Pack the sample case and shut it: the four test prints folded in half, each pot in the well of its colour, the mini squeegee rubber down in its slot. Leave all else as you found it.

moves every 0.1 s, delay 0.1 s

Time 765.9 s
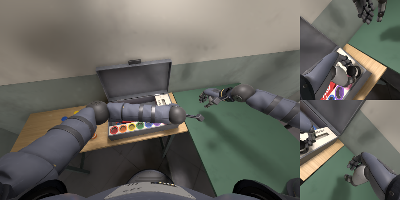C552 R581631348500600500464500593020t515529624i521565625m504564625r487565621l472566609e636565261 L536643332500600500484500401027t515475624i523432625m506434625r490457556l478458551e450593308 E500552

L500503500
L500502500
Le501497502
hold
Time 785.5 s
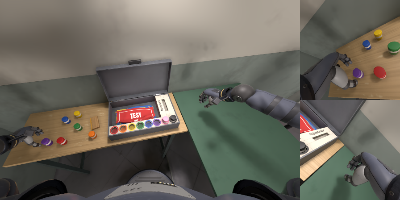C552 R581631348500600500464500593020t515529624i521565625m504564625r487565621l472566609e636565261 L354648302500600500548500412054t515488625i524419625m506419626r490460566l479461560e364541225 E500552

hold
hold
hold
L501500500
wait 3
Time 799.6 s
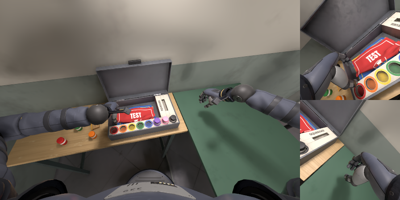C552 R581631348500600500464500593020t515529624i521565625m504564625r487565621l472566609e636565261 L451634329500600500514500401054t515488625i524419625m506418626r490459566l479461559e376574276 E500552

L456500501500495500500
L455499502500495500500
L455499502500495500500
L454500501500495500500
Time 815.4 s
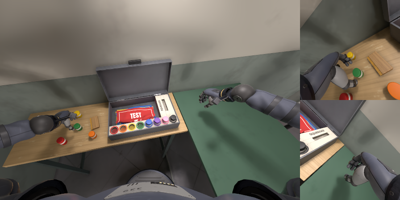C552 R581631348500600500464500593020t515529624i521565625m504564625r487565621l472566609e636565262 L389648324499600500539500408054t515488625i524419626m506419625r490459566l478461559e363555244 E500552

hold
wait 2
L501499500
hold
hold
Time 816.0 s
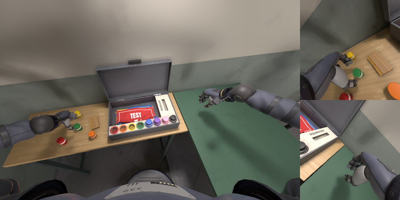C552 R581631348500600500464500593020t515529624i521565625m504564625r487565621l472566609e636565261 L389648324499600500539500408054t515488625i524419626m506419625r490459566l478461559e363555244 E500552

hold
L500504500
L500507500
L500511499
L501514499
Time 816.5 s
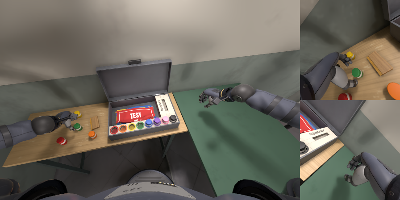C552 R581631348500600500464500593020t515529624i521565625m504564625r487565621l472566609e636565261 L389650324499600500539500408054t515488625i524419626m506419625r490459566l478461559e363557245 E500552

L501515500
L501515500
L501512500
L501509500
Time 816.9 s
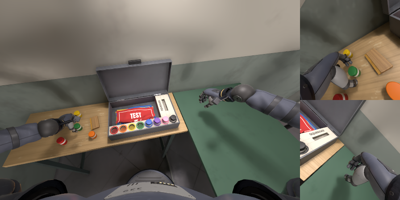C552 R581631348500600500464500593020t515529624i521565625m504564625r487565621l472566609e636565261 L390657324499600500539500408054t515488625i524419626m506419625r490459566l478461559e364560247 E500552

hold
hold
hold
Lt500495500i500505500m500505500
hold
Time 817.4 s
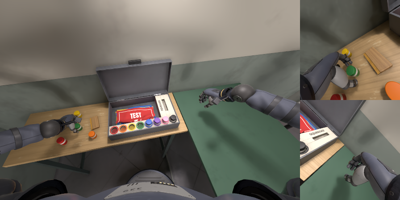C552 R581631348500600500464500593020t515529624i521565625m504564625r487565621l472566609e636565261 L390658324499600500539500408054t515488625i524419626m506419625r490459566l478461559e364561248 E500552

Lt500495500i500505500m500505500
Lt500496500i500506500m500505500
Lt500496500i500506500m500505500
Lt500496500i500506500m500505500
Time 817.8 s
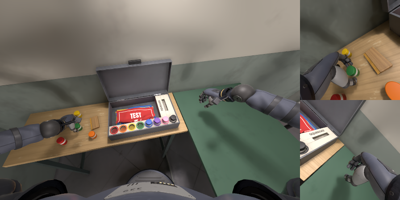C552 R581631348500600500464500593020t515529624i521565625m504564625r487565621l472566609e636565261 L390658324499600500539500408041t515482625i524426626m506426625r490459566l478461559e364561248 E500552

Lt500495500i500506500m500505500
Lt500495500i500506500m500505500
Lt500495500i500506500m500505500
Lt500499499i500501499m500505500
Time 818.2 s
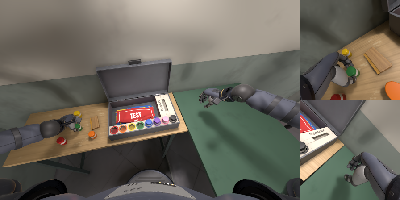C552 R581631348500600500464500593020t515529624i521565625m504564625r487565621l472566609e636565261 L390658324499600500539500408030t515477625i524433626m506432625r490459566l478461559e364561248 E500552

Lt500497499i500503499m500501500
Lt500492498i499504499m500501499r500500499
Lt501487498i499506499m500503499r500500497l501500498
Lt501486497i499507498m500505498
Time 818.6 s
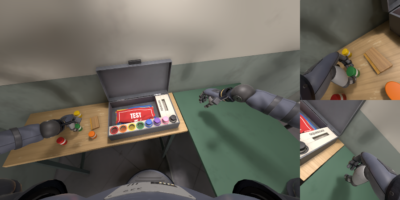C552 R581631348500600500464500593020t515529624i521565625m504564625r487565621l472566609e636565261 L390658324499600500539500408029t515477624i524434626m506433625r490459565l478461559e364561248 E500552

Lr500500497l501499497
Li499508498r500500497
Ll500500498
Lr500500497l500500498
hold
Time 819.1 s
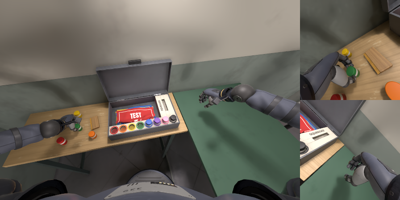C552 R581631348500600500464500593020t515529624i521565625m504564625r487565621l472566609e636565261 L390658324499600500539500408027t515476624i524434626m506433625r490460561l479460555e364561248 E500552

L500498500r500500497l500499498
L500493500
L500487500r499499498l500499498
L500481500
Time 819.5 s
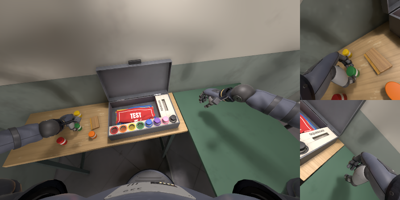C552 R581631348500600500464500593020t515529624i521565625m504564625r487565621l472566609e636565261 L390655324499600500539500408027t515476624i524434626m506433625r490459558l479459553e364559247 E500552

L502476499
L506472499r500499499l500499499
L513473499500501499500
L521476499500503499500
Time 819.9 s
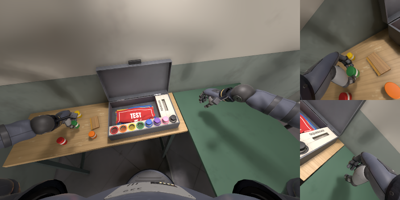C552 R581631348500600500464500593020t515529624i521565625m504564625r487565621l472566609e636565262 L393644324500600500539500408027t515476624i524434626m506433625r490458557l478458551e363555243 E500552

L529480498500504500500t502488498r500499499
L534483497500505500500
L538484497500505500500
L541485497500505500500
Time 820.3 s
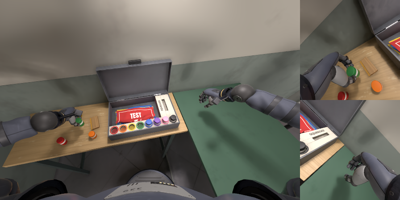C552 R581631348500600500464500593020t515529624i521565625m504564625r487565621l472566609e636565261 L407636323500600500532500405027t515476625i524434626m506433625r490457556l478458551e363556245 E500552

L544488498500505500500e504513522
L547491498500505500500e506516528
L548493499500506500500e509518533
L549497498499507500500
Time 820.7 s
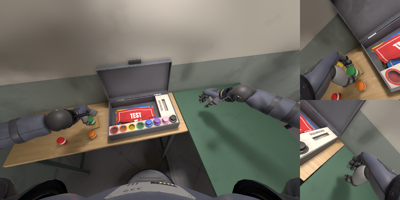C552 R581631348500600500464500593020t515529624i521565625m504564625r487565621l472566609e636565262 L427632322500600500524501403027t515476625i524434626m506433625r490457556l478458551e366562256 E500552

L550498499499507500500
L551499499500506500500
L551500499500506500500
L552500499500507500500
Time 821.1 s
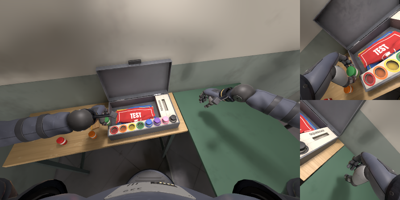C552 R581631348500600500464500593020t515529624i521565625m504564625r487565621l472566609e636565261 L448631321499600500515500401027t515476625i524434626m506433625r490457556l478458551e375574274 E500552

L552501499500507499500e534522540
L552501499500507499500e537519539
L551502500500506500500e541520536
L551505500500505500500e545521532
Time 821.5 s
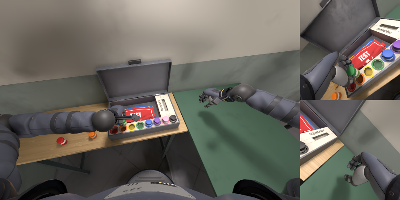C552 R581631348500600500464500593020t515529624i521565625m504564625r487565621l472566609e636565261 L471632321500600500505500400027t515476625i524434626m506433625r490457556l478458551e391583290 E500552

L544509501500504500500e540518524
L532512503e531514515
L521512503
L512509502
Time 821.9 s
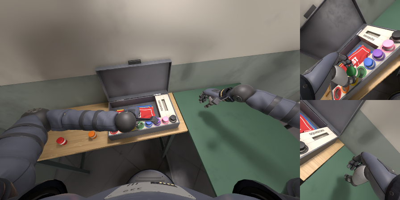C552 R581631348500600500464500593020t515529624i521565625m504564625r487565621l472566609e635565261 L486636322499600500501500400027t515476625i524434626m506433625r490457556l478458551e405590298 E500552

L506506501
hold
hold
hold
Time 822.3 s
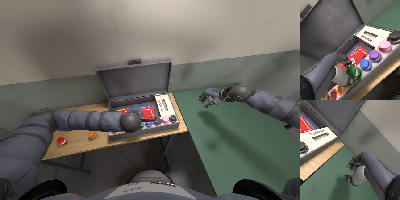C552 R581631348500600500464500593020t515529624i521565625m504564625r487565621l472566609e635565261 L488638322500600500501500400027t515476625i524434626m506433625r490457556l478458551e407591298 E500552

L500500500
hold
L500501500
L500502500
L500505500
L500506500
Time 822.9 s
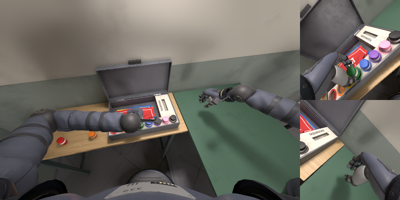C552 R581631348500600500464500593020t515529624i521565625m504564625r487565621l472566609e635565261 L488639322500600500501500400027t515476625i524434626m506433625r490457556l478458551e407592298 E500552

L500508500
L500509500
L500509499
L500507500
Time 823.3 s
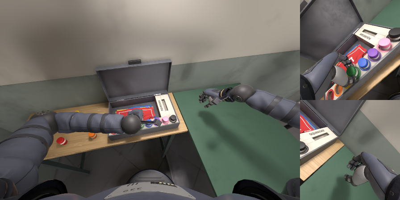C552 R581631348500600500464500593020t515529624i521565625m504564625r487565621l472566609e636565261 L488642322500600500501500400027t515476625i524434626m506433625r490457556l478458551e407593297 E500552

L500505500
L500503500
L500502500
hold
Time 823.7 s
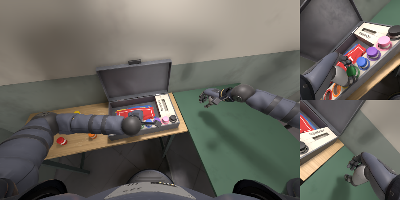C552 R581631348500600500464500593020t515529624i521565625m504564625r487565621l472566609e636565261 L488645322500600500501500400027t515476625i524434626m506433625r490457556l478458551e407594296 E500552

hold
Lt501490498i499505499m500504498
Lt500497500i500502500m500501500
Lt500501500i500499500m500499500
Lt500502500i500498500m500498500
Lt500503500i500497500m500496500
Lt500504500i500496500m500495500
Lt500509499i500489499m500490500r500500503l501502503
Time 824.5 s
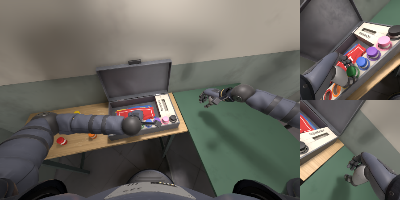C552 R581631348500600500464500593020t515529624i521565625m504564625r487565621l472566609e636565261 L488645323500600500501500400033t515479625i525431626m507430625r490457556l478458551e407594296 E500552

Lt500507499r500501504l500501503
Lt500504500i499493500m500494500r500502507l501502505
Lr500501504l500501502
Lr500500504l500500502
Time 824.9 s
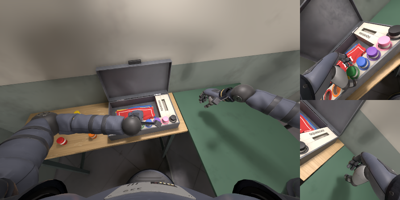C552 R581631348500600500464500593020t515529624i521565625m504564625r487565621l472566609e636565261 L488645323500600500501500400050t515486624i524421625m507421625r490459562l479460556e407594296 E500552

Lr500500502l500500502
Lr500500502
Lr500500502
Lr500500502l500500501
L499499500t500502500i500498500m500498500l500500501
L499495500r500501501
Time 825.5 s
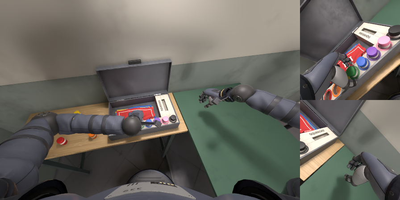C552 R581631348500600500464500593020t515529624i521565625m504564625r487565621l472566609e636565261 L488645323500600500501500400050t515486625i524421626m507421625r490459566l478460558e407594296 E500552

L499490499
L499485499l501501501e499492505
L497481500e497490505
L486483501e487488499
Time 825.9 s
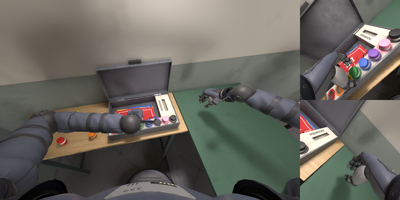C552 R581631348500600500464500593020t515529624i521565625m504564625r487565621l472566609e636565261 L487640322500600500501500400054t515488625i524419626m507419625r490460566l479461559e406592297 E500552

L476487502e477487492
L469492503500497500500e473488487
L466495504500495500500e472488484
L465497504500495500500e472487482
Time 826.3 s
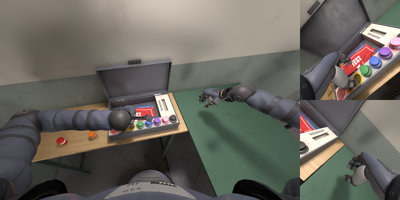C552 R581631348500600500464500593020t515529624i521565625m504564625r487565621l472566609e636565261 L475635324500600500505500400054t515488625i524419626m507419625r490460566l479461559e395586293 E500552

L465498505500495500500e472486480
L463499505500495500500e472485477
L461500505500495500500
L460500504500495500500
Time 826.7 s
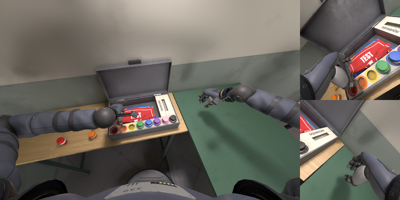C552 R581632348500600500464500593020t515529624i521565625m504564625r487565621l472566609e635565261 L459634326500600500513500401054t515488625i524419626m507419625r490460566l479461559e383579283 E500552

L459499505500495500500
L458499505500495500500
L457500505500496500500
L456500506500495500500
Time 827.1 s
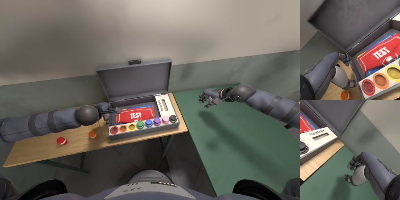C552 R581632348500600500464500593020t515529624i521565625m504564625r487565621l472566609e636565261 L441634328500600500519500402054t515488625i524419626m507419625r490460566l479461559e372572270 E500552

L454500506500494500500
L453501507500494500500
L452503508500494500500
L451505510500494500500
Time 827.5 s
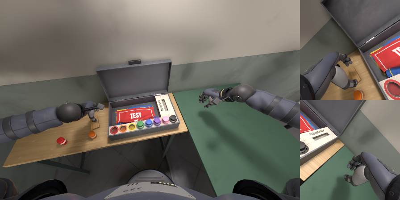C552 R581631348500600500464500593020t515529624i521565625m504564625r487565621l472566609e636565262 L423634331500600500527500404054t515488625i524419626m507419625r490460566l479461559e368566261 E500552

L451507512500495501500
L453510515500496501500
L455514518501496500500
L456517520501496500500
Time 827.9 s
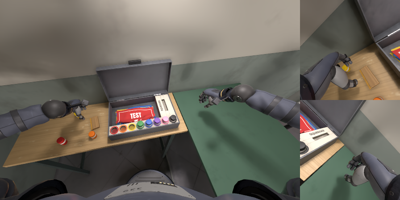C552 R581631348500600500464500593020t515529624i521565625m504564625r487565621l472566609e636565262 L400639338500600500534500406054t515488625i524419626m507419625r490460566l479461559e365561253 E500552

L459518519500496500500e501501506
L465516517500496500500
L471512515
L479510510500498501500
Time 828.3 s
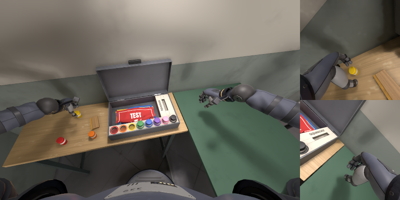C552 R581631348500600500464500593020t515529624i521565625m504564625r487565621l472566609e636565261 L384646345500600499539499408054t515488625i524419626m507419625r490460566l479461559e366562255 E500552

L485507507
L492503504501499500500
hold
hold
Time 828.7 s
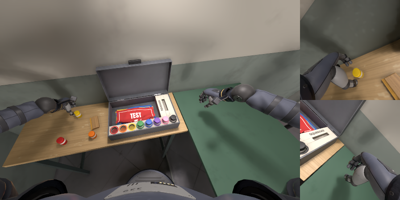C552 R581631348500600500464500593020t515529624i521565625m504564625r487565621l472566609e636565261 L380648347500600500540500409054t515488625i524419626m507419625r490460566l479461559e366563257 E500552

L501500499
hold
L500504500
L500507500
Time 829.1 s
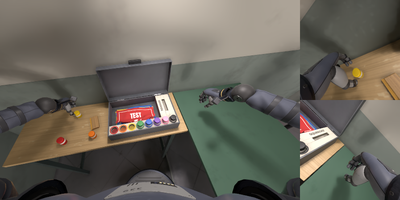C552 R581631348500600500464500593020t515529624i521565625m504564625r487565621l472566609e636565261 L380648347500600500540500409054t515488625i524419626m507419625r490460566l479461559e366563256 E500552

L501511500
L500513501
L500515501
L501515500
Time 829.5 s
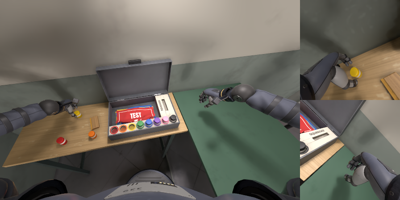C552 R581631348500600500464500593020t515529624i521565625m504564625r487565621l472566609e636565261 L380654348500600500541500409054t515488625i524419626m507419625r490460566l479461559e367565258 E500552

L501512500
L500508500
L500504500
hold
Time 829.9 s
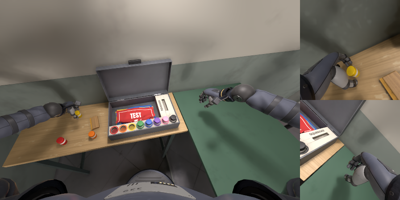C552 R581631348500600500464500593020t515529624i521565625m504564625r487565621l472566609e636565261 L381658348500600500541500409054t515488625i524419626m507419625r490460566l479461559e368567260 E500552

L500500500
hold
Lt500496500i500504500m500504500
Lt500495500i500505500m500505500
Li500505500m500505500
Lt500495500i500506500m500505500
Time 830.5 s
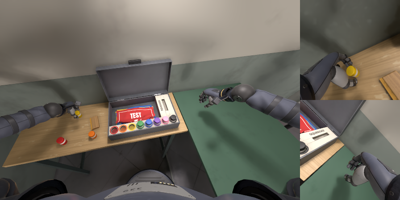C552 R581631348500600500464500593020t515529624i521565625m504564625r487565621l472566609e636565261 L381658348500600500540500409045t515484625i524423626m507424625r490460566l479461559e368567260 E500552

Lt500495500i500506500m500505500
Li500506500m500505500
Lt500495500i500506500m500505500
Lt500495500i500506500m500505500
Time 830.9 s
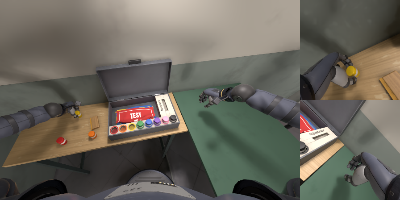C552 R581631348500600500464500593020t515529624i521565625m504564625r487565621l472566609e636565261 L381658348500600500540500409035t515479625i524429626m507429625r490460566l479461559e368567260 E500552

Lt500495500i500506500m500505500
Lt500499499i500501499m500505500
Lt500497499i500503499m499500500
Lt500492498i500504499m500501499r500500499
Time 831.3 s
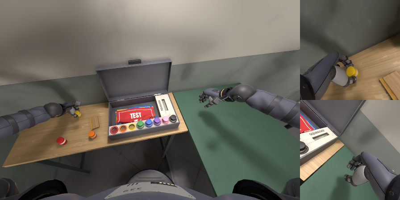C552 R581631348500600500464500593020t515529624i521565625m504564625r487565621l472566609e636565261 L381658348500600500540500409030t515478625i524433625m506434626r490460566l479461559e368567260 E500552

Lt501487498i499506499m500503499r500500497l500500498
Lt501486497i499507498m500505498
Li499508498r500500497l501500497
Lr500500497l501499497
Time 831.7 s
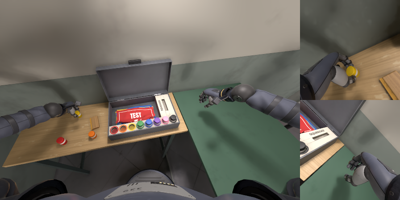C552 R581631348500600500464500593020t515529624i521565625m504564625r487565621l472566609e636565261 L381658348500600500540500409027t515476624i524433625m506433625r490460564l479461557e368567260 E500552

Lr500500497
Lr500500497l500500498
Lr500500497l500500498
L500499500
L500495500t502488497r500499497l500499498
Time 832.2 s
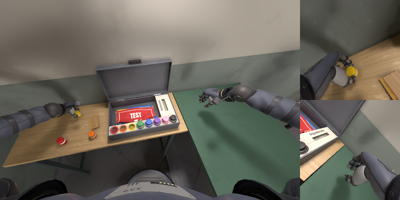C552 R581631348500600500464500593020t515529624i521565625m504564625r487565621l472566609e636565261 L381658348500600500540500409027t515476624i524433626m506433625r490460560l479460554e368567260 E500552

L500490500
L500483500
L501478499r499499499l500499499
L505474497
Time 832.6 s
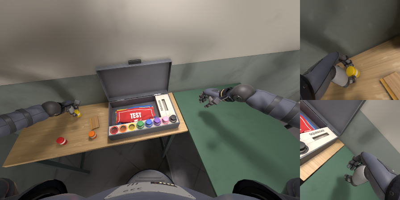C552 R581631348500600500464500593020t515529624i521565625m504564625r487565621l472566609e636565261 L381652348500600500541500409027t515476624i524433626m506433625r491459557l479459552e366564257 E500552

L511473495
L518476491499502500500i498508498r500499499l500499499
L525481487499503500500
L530486484500504500500
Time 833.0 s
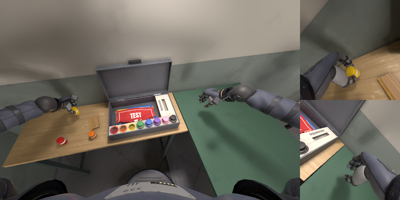C552 R581631348500600500464500593020t515529624i521565625m504564625r487565621l472566609e636565261 L385643345500600500539500408027t515476624i524433626m506433625r490459557l478458551e365561255 E500552

L533488483500504500500
L535488482500504500500
L538487482500504500500
L540488482500505499500
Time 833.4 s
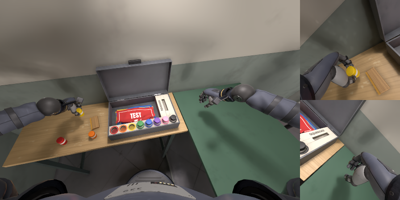C552 R581631348500600500464500593020t515529624i521565625m504564625r487565621l472566609e636565261 L399637338499600500534501406027t515476624i524433626m506433625r490458556l478458551e365559252 E500552

L542490482499505499500
L544492482499505500500e504506513
L547494484500506500500e505508518
L549496486500507500500e507512523
